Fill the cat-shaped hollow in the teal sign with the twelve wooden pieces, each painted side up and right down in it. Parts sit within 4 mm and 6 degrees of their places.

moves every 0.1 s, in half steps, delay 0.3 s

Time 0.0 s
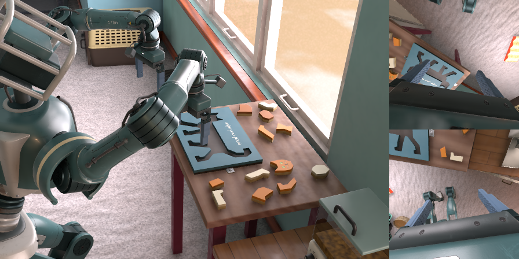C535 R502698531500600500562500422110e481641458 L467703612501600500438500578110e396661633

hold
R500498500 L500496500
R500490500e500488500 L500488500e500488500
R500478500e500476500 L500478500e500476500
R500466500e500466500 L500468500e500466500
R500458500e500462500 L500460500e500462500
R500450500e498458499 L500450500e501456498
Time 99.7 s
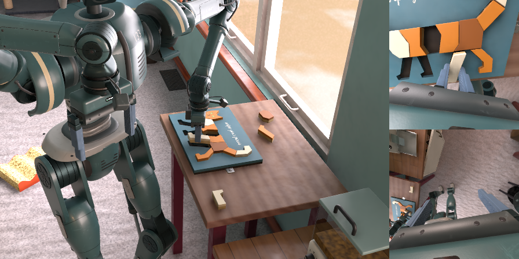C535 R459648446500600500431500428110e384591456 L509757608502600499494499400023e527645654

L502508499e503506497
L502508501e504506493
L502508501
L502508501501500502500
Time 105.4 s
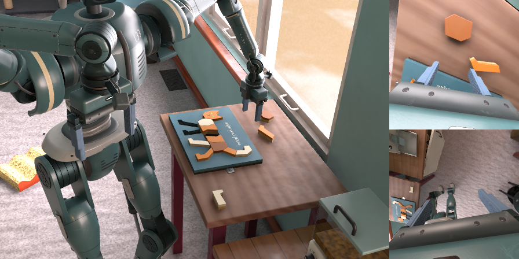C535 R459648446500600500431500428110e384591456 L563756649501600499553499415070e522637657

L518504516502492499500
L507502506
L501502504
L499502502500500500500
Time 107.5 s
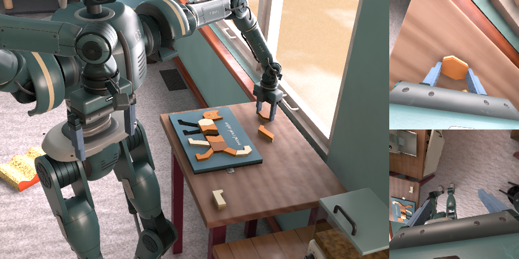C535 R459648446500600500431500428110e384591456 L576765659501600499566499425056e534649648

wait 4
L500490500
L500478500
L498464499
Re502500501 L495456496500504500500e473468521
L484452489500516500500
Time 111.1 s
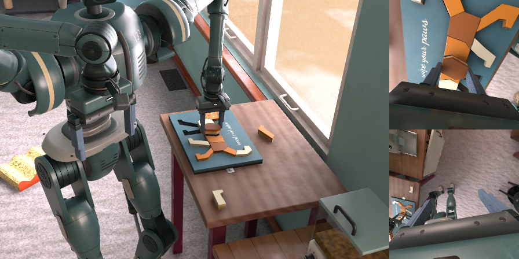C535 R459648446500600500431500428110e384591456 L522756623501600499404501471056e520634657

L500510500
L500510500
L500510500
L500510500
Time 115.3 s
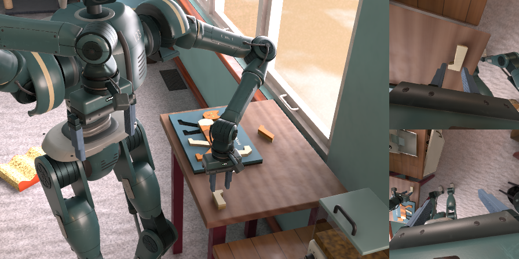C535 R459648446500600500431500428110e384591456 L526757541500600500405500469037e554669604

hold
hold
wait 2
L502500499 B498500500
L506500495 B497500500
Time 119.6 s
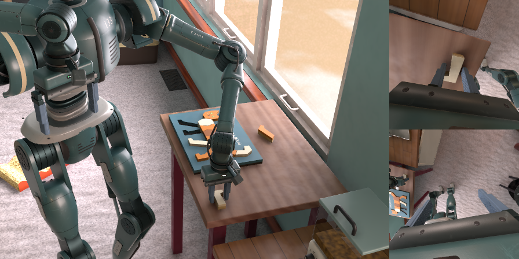C535 R437648467500600500431500428110e362591477 L525765538500600500405500469037e531674604

hold
hold
L500500500500500500495
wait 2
L500490500
L500480500
L500468500
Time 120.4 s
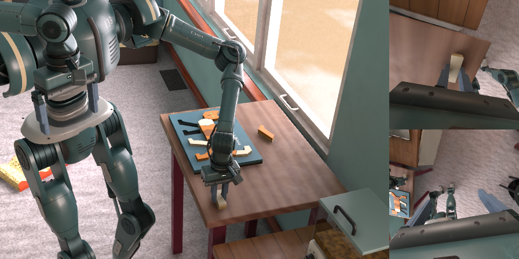C535 R437648467500600500431500428110e362591477 L525764538500600500405500469021e531674604

L500460506500496500500
L496458522500488500500
L489462545500478500500
L482476576500462500500
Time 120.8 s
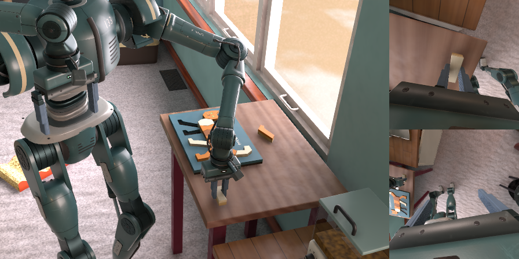C535 R437648467500600500431500428110e362591477 L525759538500600499405500469021e532672605

L477488600500448500500
L473498613500442500500
L472500619502440501500
L472500619502440501500
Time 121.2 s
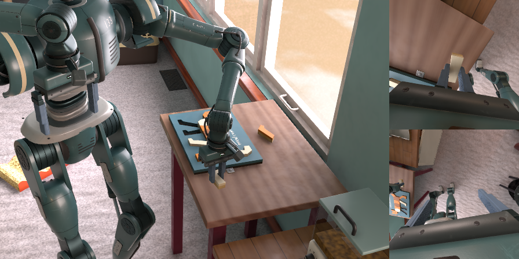C535 R437648467500600500431500428110e362591477 L522753551501600499414500448021e534668616

L472500619500438500500
L470500616500440500500
L472498617500440500500
L472498617499440502500
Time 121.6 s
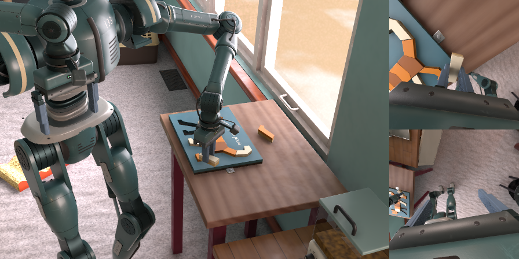C535 R437648467500600500431500428110e362591477 L516752577501600499446500416021e530664640

L472500619499438502500
L473502615500440500500
L473504607502446501500
L479506586502456501500e460458536
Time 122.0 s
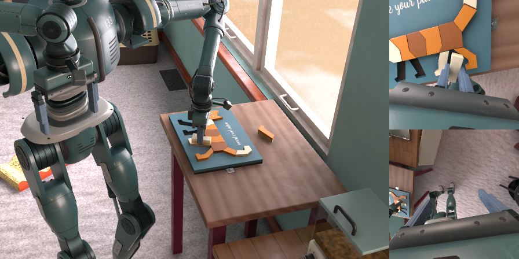C535 R437648467500600500431500428110e362591477 L511752603501600499490499401021e519654661

L485510558500470500500e470478525
L494512529500484500500e490494507
L497512512
L501510502
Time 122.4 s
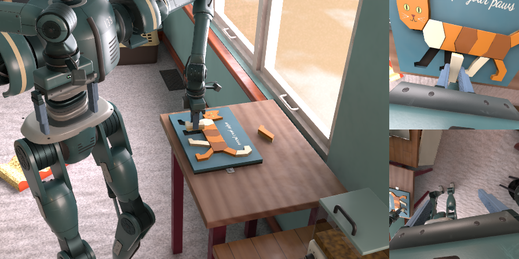C535 R437648467500600500431500428110e362591477 L506753623501600499526499404021e509642672

L502508501
hold
hold
hold
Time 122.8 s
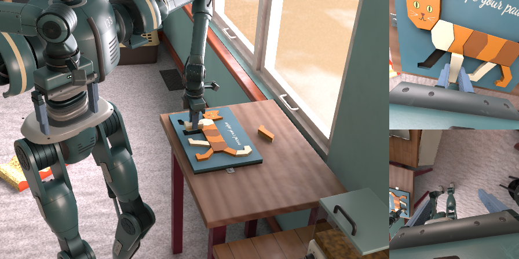C535 R437648467500600500431500428110e362591477 L505756626501600499531499405021e508642673

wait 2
L498500499
L496502499
L494502498
L494502498
L496504499
L498508499
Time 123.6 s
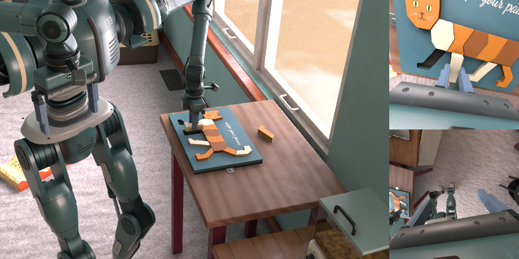C535 R437648467500600500431500428110e362591477 L505756626501600499530499405021e508642672

L500510500
L500510500
L500510500
L500510500
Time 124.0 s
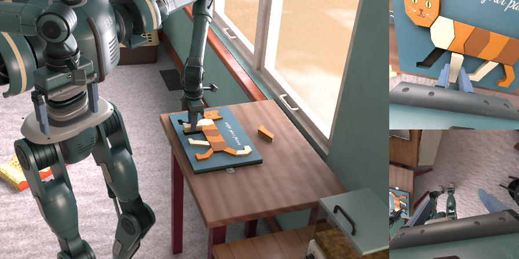C535 R437648467500600500431500428110e362591477 L504757626501600499530499405021e509643672

L500508500
L500508500
L500510500
L500510500
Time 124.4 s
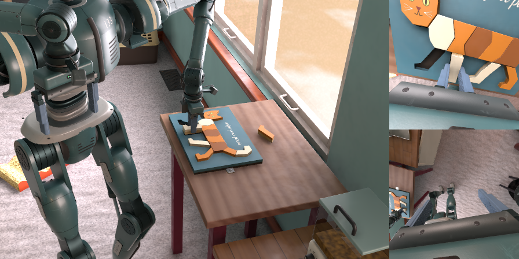C535 R437648467500600500431500428110e362591477 L504760626501600499531499405021e511645671

L500508500
L500508500
L500508500
hold
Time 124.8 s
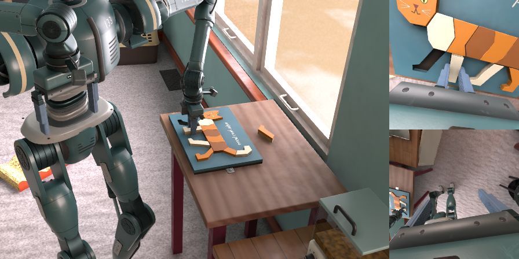C535 R437648467500600500431500428110e362591477 L504762626501600499531499405021e512646670

L500500500
hold
hold
hold
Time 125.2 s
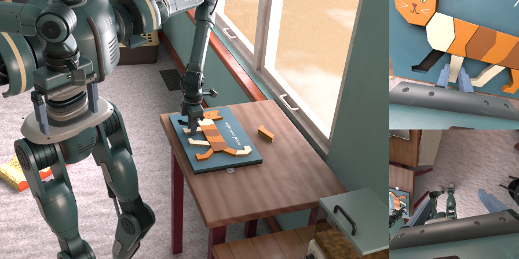C535 R437648467500600500431500428110e362591477 L504762626501600499531499405021e512647669

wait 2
L500500500499500502510
L500500500498500501507
hold
L500500500
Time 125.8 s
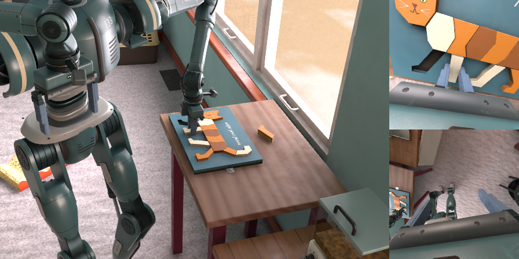C535 R437648467500600500431500428110e362591477 L504762626501600499531499405021e512647669

hold
hold
hold
L500492500
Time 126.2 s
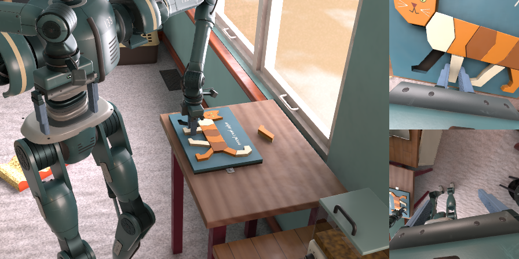C535 R437648467500600500431500428110e362591477 L504762626500600498531498405024e512646670

L502482501
L508472500500504500500
L521470500500510500509
L551476502500526500500
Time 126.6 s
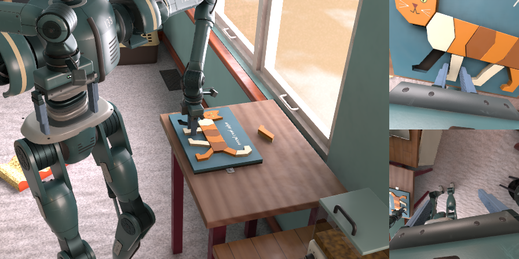C535 R437648467500600500431500428110e362591477 L504761626500600498531498405028e512646670

L582486505500544500500
L607494506500556500500
L621498508500564500500
L625502507500566500500
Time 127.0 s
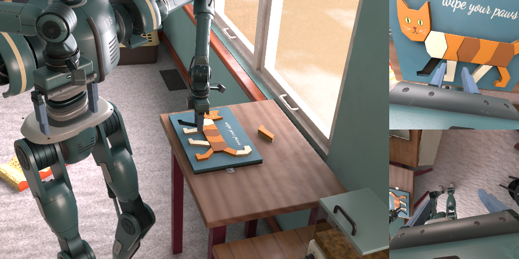C535 R437648467500600500431500428110e362591477 L512756626500600498517498401037e508641672

L627502508501568498500
L629506507501570498500
L629510508500570500500
L615512506500564500500
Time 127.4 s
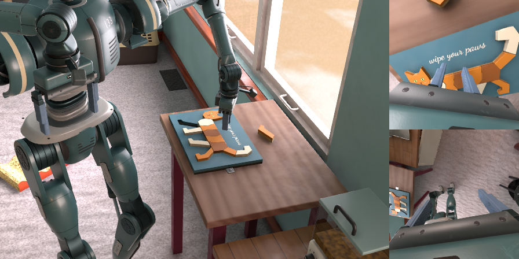C535 R437648467500600500431500428110e362591477 L539755627500600499470499405037e511643670

L600512506501556498500
L565510506502538499500
L536506504502520499500
L514504502501508498500
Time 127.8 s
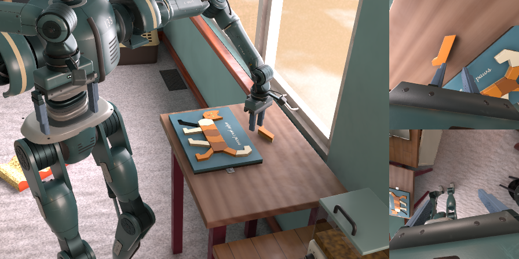C535 R437648467500600500431500428110e362591477 L565757628500600499429499430037e518652663

hold
hold
L500500500
hold
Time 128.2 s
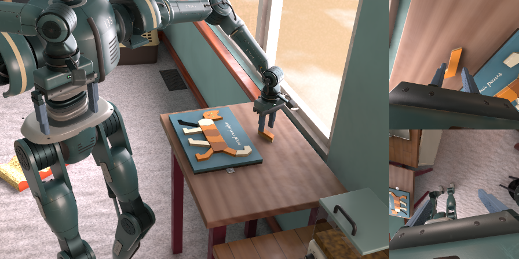C535 R437648467500600500431500428110e362591477 L572758629500600499420500440037e521656658

hold
L501510504
L502520509
L500526508
L498524506
L501518502
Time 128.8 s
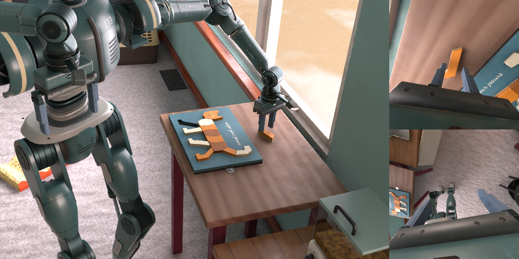C535 R437648467500600500431500428110e362591477 L572759629500600499420500440037e521656658

L500512500
L500506500
hold
hold
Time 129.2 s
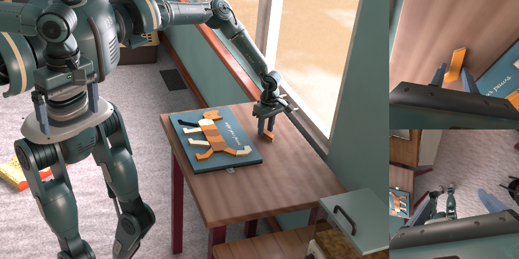C535 R437648467500600500431500428110e362591477 L572764630500600499420500440037e522659656

L500500500500500500481
hold
hold
hold
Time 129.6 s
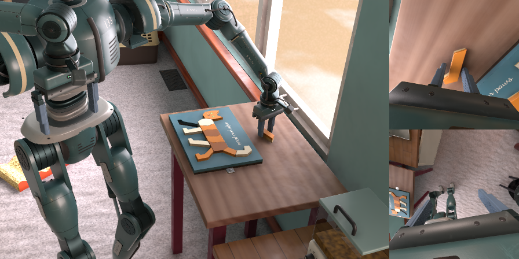C535 R437648467500600500431500428110e362591477 L572765631500600499420500440037e522660656

hold
L500500500500500500495
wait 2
L500490500
L500478500
L500466500
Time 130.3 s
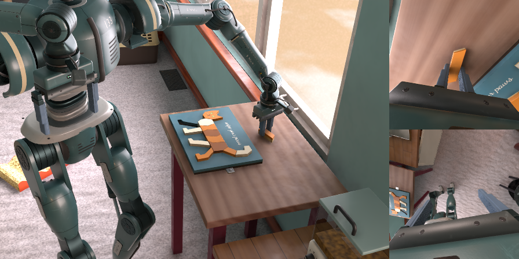C535 R437648467500600500431500428110e362591477 L572765631500600500420500440022e522660656

L494458500500498500500
L479456502500494500500
L457462504500488500500
L427474508500480500500
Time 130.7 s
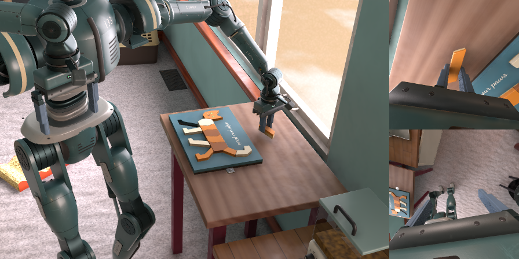C535 R437648467500600500431500428110e362591477 L572759631501600500420500440022e521657658

L400488513500472500500
L388496513498470501500
L386498513498468501500e461462534
L384500512499468502500e459466532
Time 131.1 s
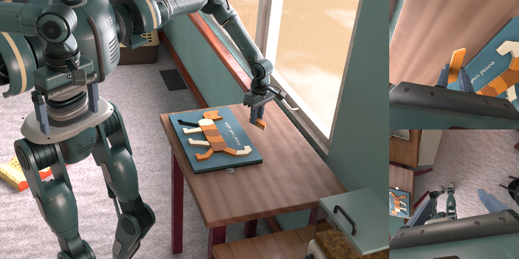C535 R437648467500600500431500428110e362591477 L560752632501600500427501431022e516649665

L385500510500468500500e466468523
L383500514500468500500
L383500514499468502500
L388500511499468502500
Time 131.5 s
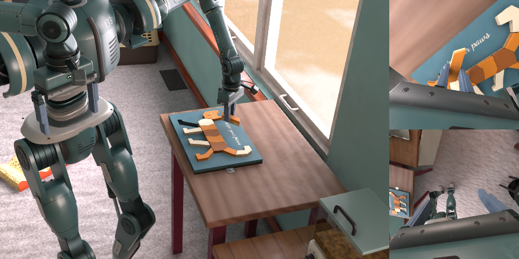C535 R437648467500600500431500428110e362591477 L535752635501600499445500416022e507640673

L397502511500470500500
L418506509500476500500
L444510507499484502500
L470514504499492502500
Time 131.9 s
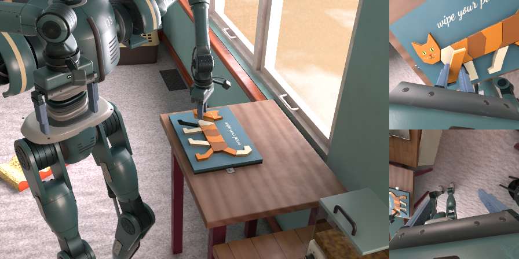C535 R437648467500600500431500428110e362591477 L510752638501600499467500406022e501634677

L489514501
L500510500
L500506500
hold
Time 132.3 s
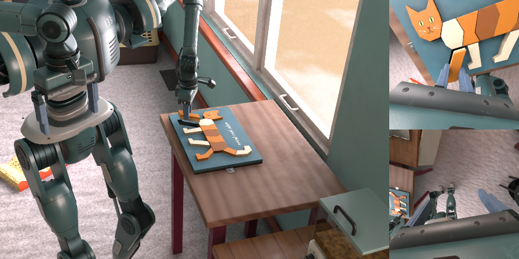C535 R437648467500600500431500428110e362591477 L499755640500600499477499403022e499634678

hold
hold
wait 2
L501502502501500498500
L500504506
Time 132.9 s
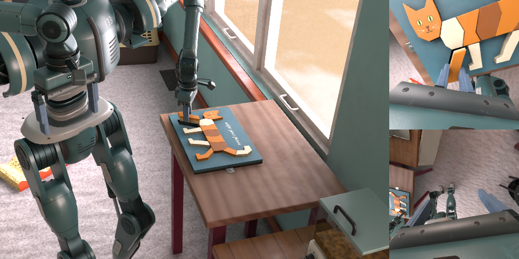C535 R437648467500600500431500428110e362591477 L499756639500600499476499403022e501636677

L498506506
L499508504
L500510500
L501510498
L500510500
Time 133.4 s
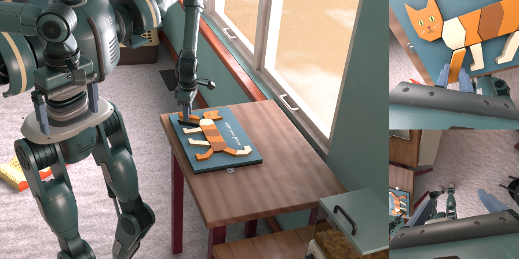C535 R437648467500600500431500428110e362591477 L499757640501600499476499403022e501636678

L500510500
L500510500
L500510500
L500510500
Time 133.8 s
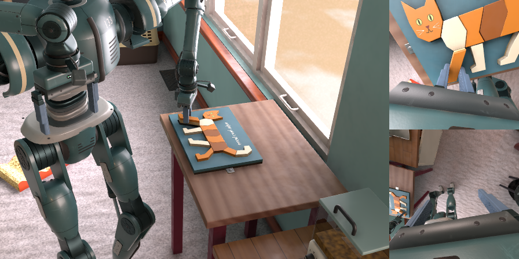C535 R437648467500600500431500428110e362591477 L499759640501600499477499403022e502638677

L500510500
L500508500
L500508500
L500508500
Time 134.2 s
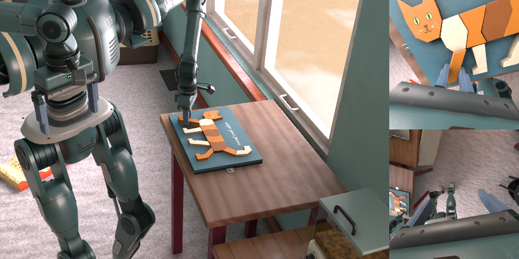C535 R437648467500600500431500428110e362591477 L499761640501600499477499403022e504640676

hold
L500500500
hold
hold
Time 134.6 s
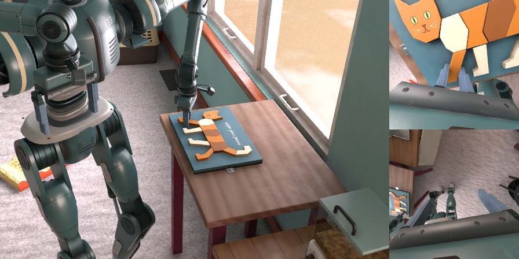C535 R437648467500600500431500428110e362591477 L499763640501600499477499403022e505641675

hold
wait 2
L500500500500500500510
L500500500500500500507
hold
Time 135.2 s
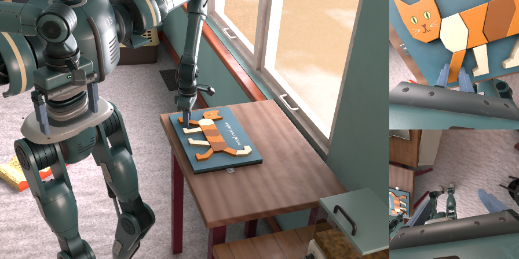C535 R437648467500600500431500428110e362591477 L499763640501600499477499403022e505641675

hold
L500494500
L500484500
L500468500
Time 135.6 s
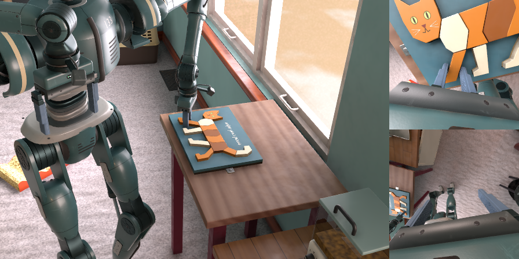C535 R437648467500600500431500428110e362591477 L499763640501600499477499403029e505641675

L502450501
L504436501500500500540
L508428507500500500540
L518424511500500500540
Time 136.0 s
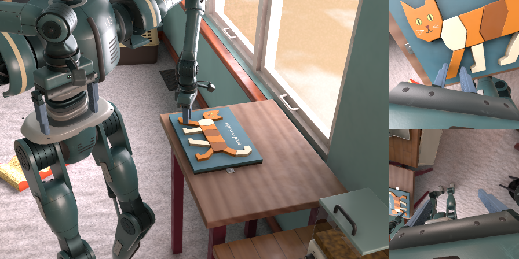C535 R437648467500600500431500428110e362591477 L499757640501600499477499403029e502638677

L527426516500498500537
L529432521
L527444520
L521460514
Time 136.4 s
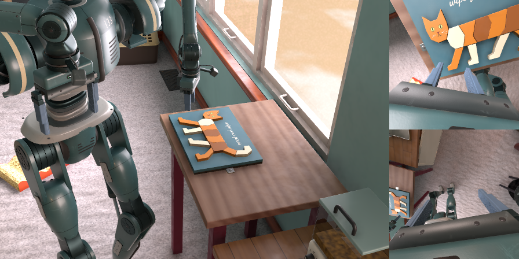C535 R437648467500600500431500428110e362591477 L502741642501600499477500403056e492624679

L514480508
L507494504
hold
hold
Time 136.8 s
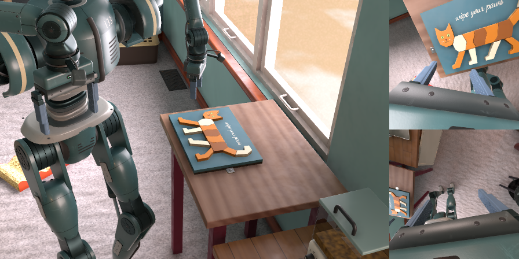C535 R437648467500600500431500428110e362591477 L507731646501600499477500403079e487610676

hold
L500500500
hold
hold
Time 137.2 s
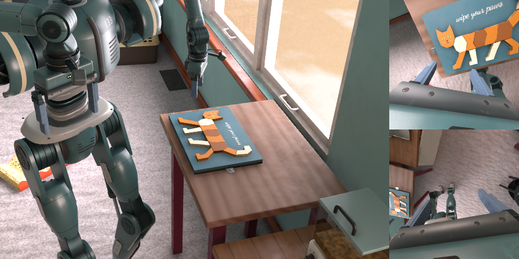C535 R437648467500600500431500428110e362591477 L508730646501600499477500403079e487609675

hold
hold
hold
hold
